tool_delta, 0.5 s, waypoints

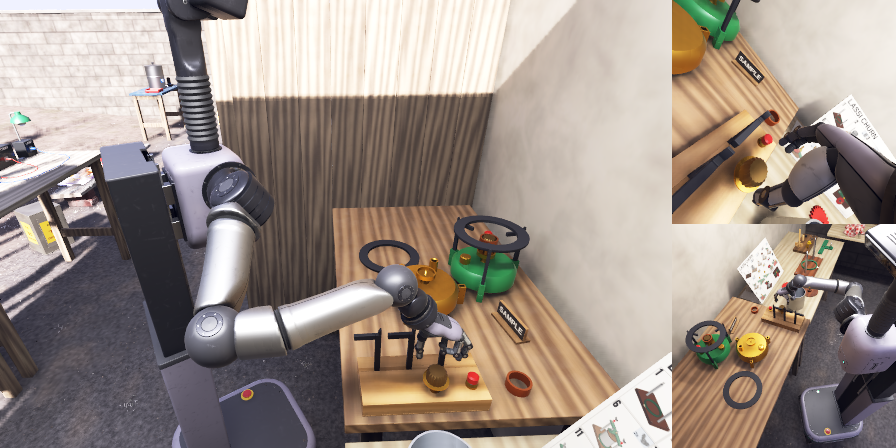R 193 558 503, 0 100 0, 100 0 3, 60, tips 12 3 105, 20 76 105, 5 75 106, -8 34 55. Base. Camera 697, 0 48 88, 100 1 0

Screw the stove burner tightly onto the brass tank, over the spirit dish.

R500500516500500500501t500499500i500500500m500501500r499500499 B500500500
